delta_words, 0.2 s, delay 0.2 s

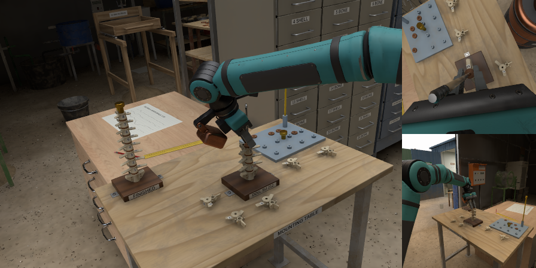R 89 457 877, 43 88 19, 35 4 -94, 21. Camera 605, -4 43 90, 99 10 0

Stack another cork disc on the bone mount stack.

R right 0 open 12
